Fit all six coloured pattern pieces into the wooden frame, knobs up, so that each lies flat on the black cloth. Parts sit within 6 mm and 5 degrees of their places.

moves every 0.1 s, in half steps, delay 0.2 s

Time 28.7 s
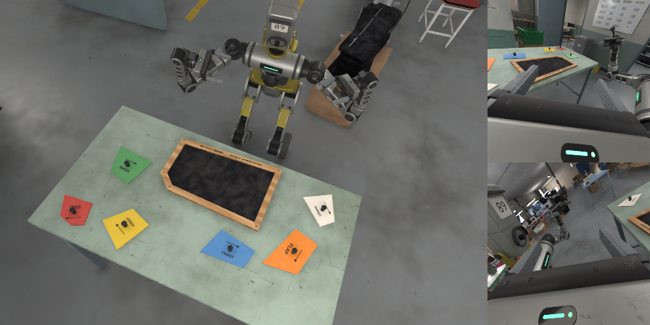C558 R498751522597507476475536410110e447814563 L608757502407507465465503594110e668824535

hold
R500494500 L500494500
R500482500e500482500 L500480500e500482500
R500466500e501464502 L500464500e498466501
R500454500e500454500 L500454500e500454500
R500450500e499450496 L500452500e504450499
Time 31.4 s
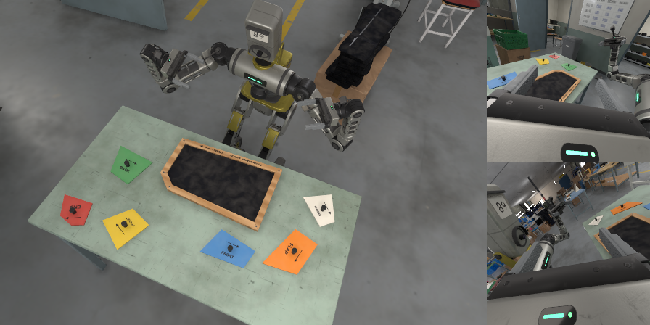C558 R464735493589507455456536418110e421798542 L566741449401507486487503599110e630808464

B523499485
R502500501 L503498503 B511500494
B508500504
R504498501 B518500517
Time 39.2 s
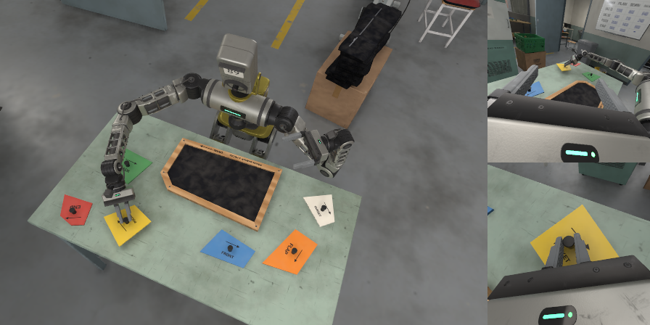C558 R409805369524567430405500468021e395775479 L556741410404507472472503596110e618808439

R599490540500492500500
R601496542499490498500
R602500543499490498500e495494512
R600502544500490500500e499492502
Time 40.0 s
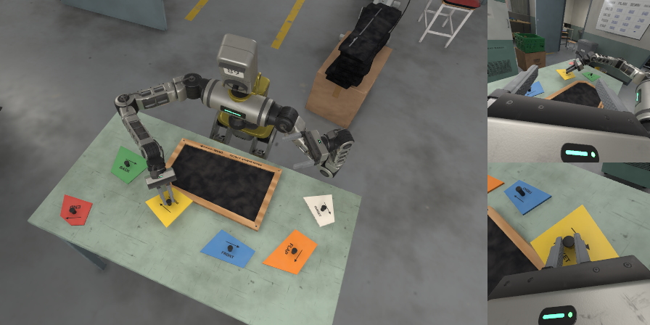C558 R452801387533567433410499456021e393772483 L556741410404507472472503596110e619808438

R600500542500492500500
R601500542499490498500
R600500542501490498500
R600500542502490499500
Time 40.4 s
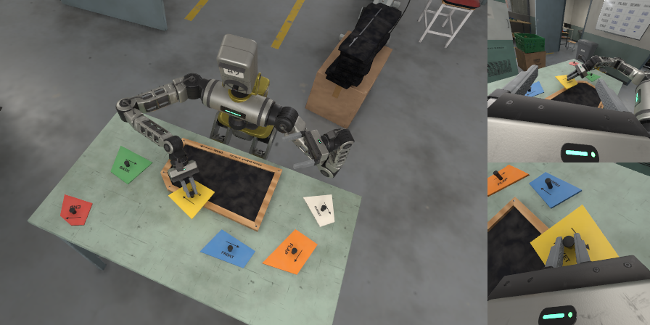C558 R474801396537567435414499450021e397772475 L556741410404507472472503596110e619808438

R600498542500490500500
R600500542500490500500e548496442
R600500542500490500500e556494440
R600498542500492500500e563498438
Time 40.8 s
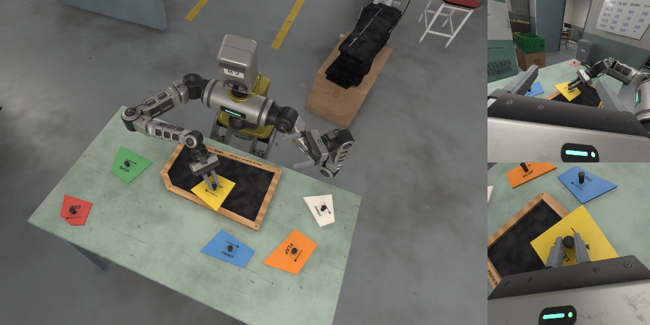C558 R496801406542567439417500444021e406773463 L556741410404507472472503596110e618808439

R600500542500492500500e572500440
R600500542499490498500e582500445
R600506542499490498500e586502450
R595518539500492500500
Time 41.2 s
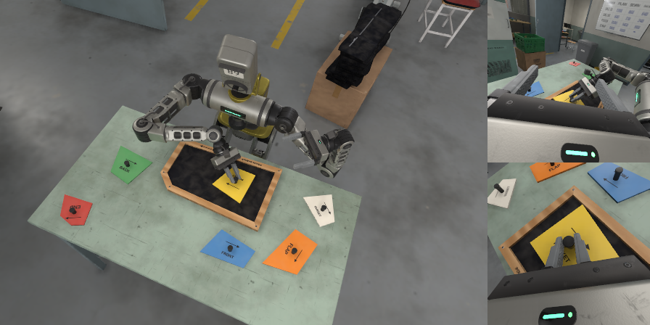C558 R518801415546567441421500438021e422772450 L556741410404507472472503596110e618807439

R574532533500492500500
R550544523
R526540511
R510526505500498500500
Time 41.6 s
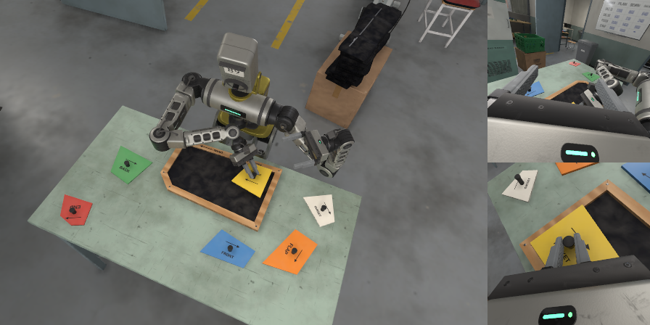C558 R535808422549567444425500434021e437777443 L556741410404507472472503596110e618808439

R502512501
R498504501
hold
hold
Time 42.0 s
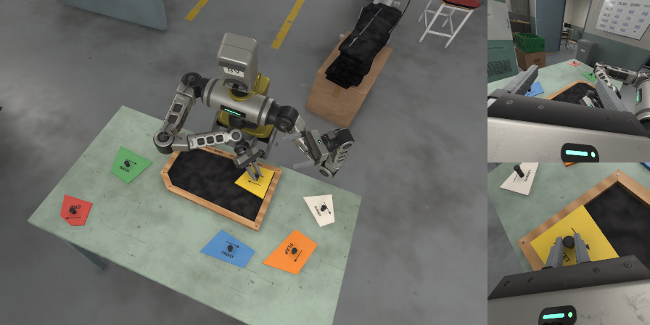C558 R536811423549567444425500434021e438779443 L556741410404507472472503596110e618808439

R500500500
R502502499
R502508499
R500512500
R502510501
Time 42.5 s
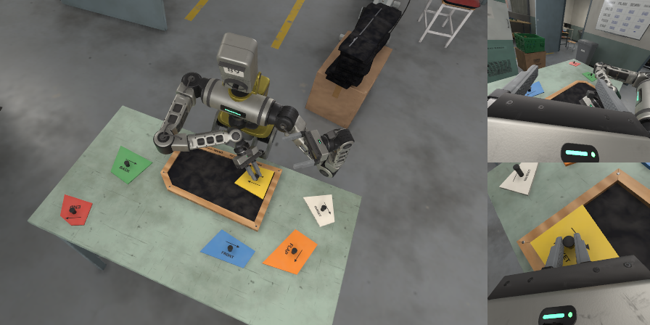C558 R537812423549567444425500434021e438780443 L556741410404507472472503596110e618808439

R505506503
R505504503
R502504499
hold
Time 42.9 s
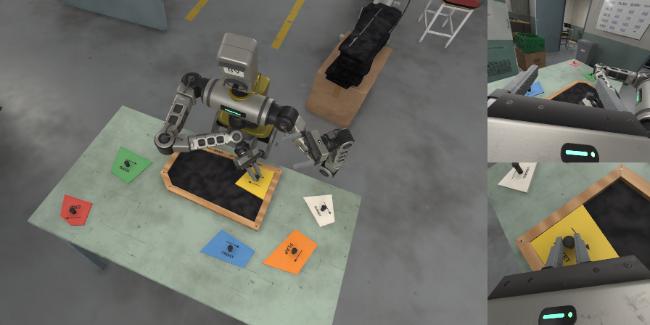C558 R537814423549567444425500434021e439781443 L556741410404507472472503596110e618808439

hold
R500502500500500500529
hold
hold
hold
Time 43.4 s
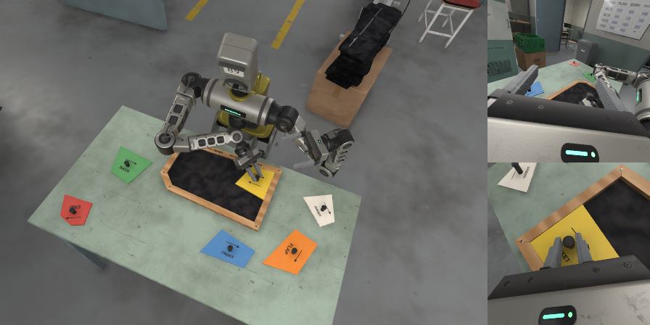C558 R537814423549567444425500434050e439781443 L556741410404507472472503596110e618808439

R497488503 L501506489501496498460
R491470511e495476497 L503516468503490495460
R482446518500502500500 L504528443504480491460
R475422522 L506540421504472486478
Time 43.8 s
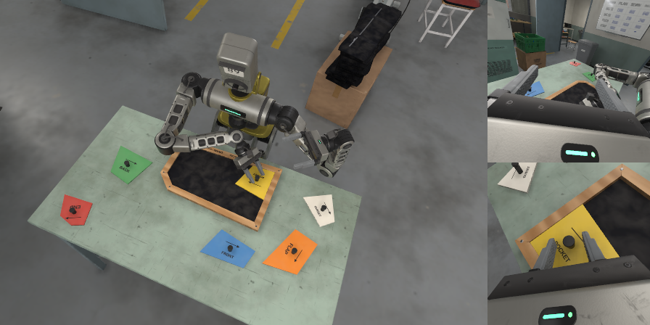C558 R537812423549567444425500434050e438779443 L556742409405509470470503595087e618808439

R456426506500510500500 L509546410508468485500
R430452474501522502500 L513550409510466485500
R413476452502532501500 L514552413510466485500
R405488446502536499500e444486529 L514552419511466487500
